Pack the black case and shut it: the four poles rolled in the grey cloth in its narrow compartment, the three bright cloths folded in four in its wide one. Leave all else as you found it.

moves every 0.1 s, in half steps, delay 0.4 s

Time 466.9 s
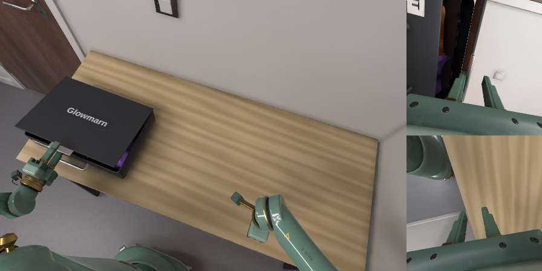C566 R539717275500600500536500593030e570647211 L376723341535509593503400509032e308666279

L499510498502500499500
L499510498
L499510498502500499500
L499508498
L499508498502500499500
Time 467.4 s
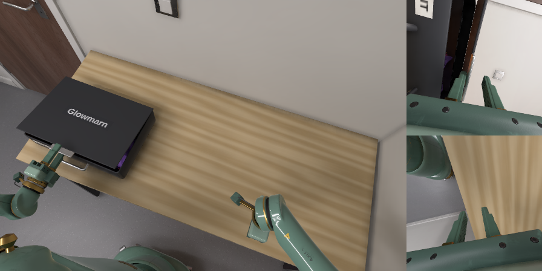C566 R538717275500600500536500593030e570647211 L376726340536507593502400507032e309669280

L501510496504500499500
L499510498
L499510498502500499500
L499510498502500499500
L499510498
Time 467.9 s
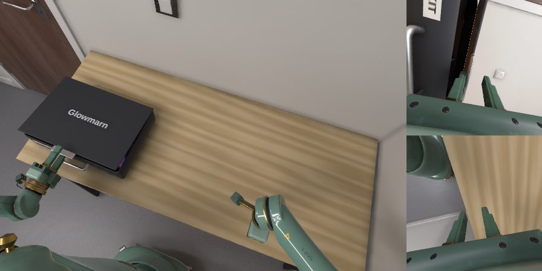C566 R538717275500600500536500593030e570647211 L376729340536505593501400505032e309671281

L499508498502500499500
L499508498504500499500
L499510498
L500510500
L500508500502500499500
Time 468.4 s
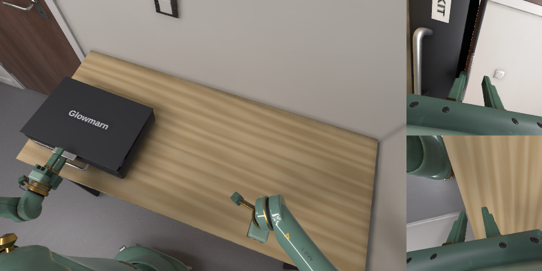C566 R538717275500600500536500593030e570647211 L376732339536503593501400503032e310675282

L499506498e504506507
L499506498e508506510
L500504500502498499500e504506505
L500504500
L500506500
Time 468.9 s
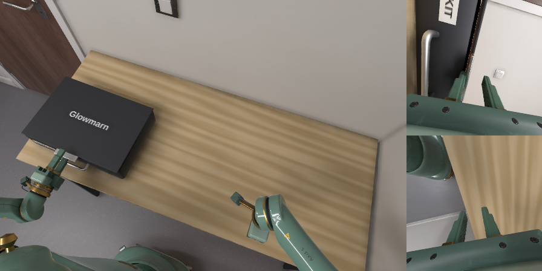C566 R539717275500600500536500593030e570647211 L376735339536501593500400501032e312678282

L500504500
L500504500
L499504498
L499504498
L499504498
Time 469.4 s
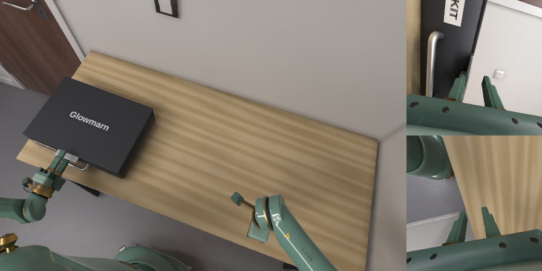C566 R538717275500600500536500593030e570648211 L376737339535500594500400500032e313680284

L500504500
hold
hold
hold
L497498492
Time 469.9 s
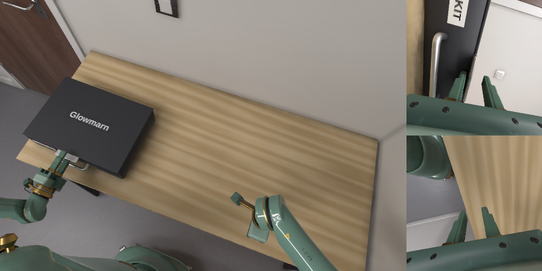C566 R539717275500600500536500593030e570648211 L376738339535500594500400500032e313680284

L494498483500500500504
L488498470
L482496460500500500506
L483492455
L483486455502500499513
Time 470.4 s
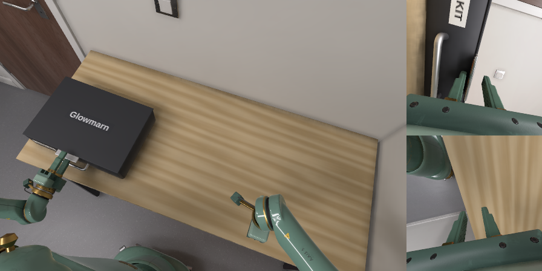C566 R539717275500600500536500593030e570648211 L375738338535500594500400500034e313680284

L484478459
L485474463500500500505
L489480472
L492488484
L497494492
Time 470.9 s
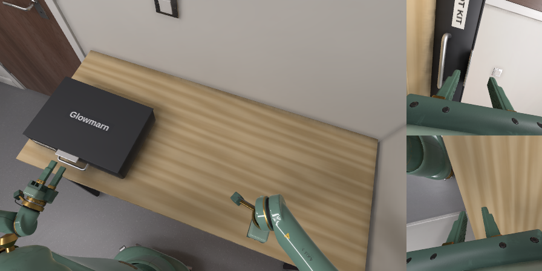C566 R538717275500600500536500593030e570648211 L370735326535500594500400500055e310676280

hold
hold
hold
hold
hold
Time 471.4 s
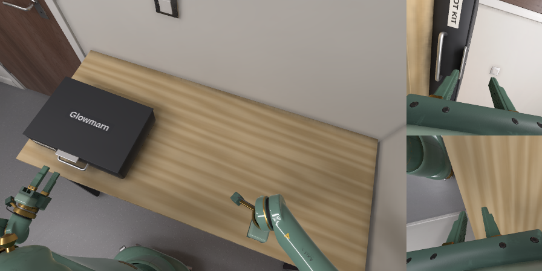C566 R539717275500600500536500593030e570648211 L369732321535500594500400500060e309673278

hold
hold
hold
hold
hold
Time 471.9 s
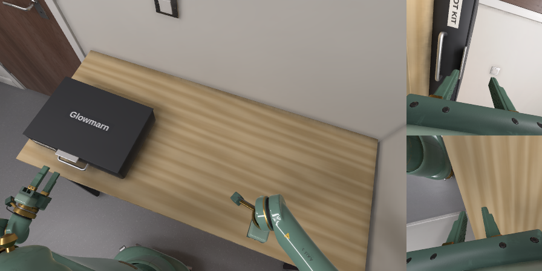C566 R538717275500600500536500593030e570648211 L369732321535500594500400500060e309673278

hold
hold
hold
hold
hold
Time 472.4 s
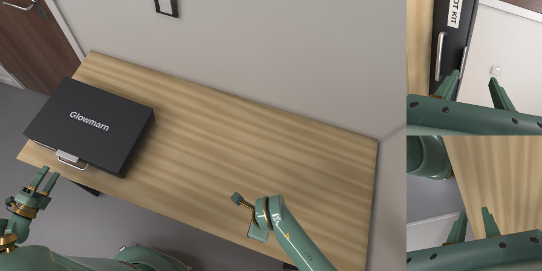C566 R539717275500600500536500593030e570648211 L369732321535500594500400500060e309673278

done
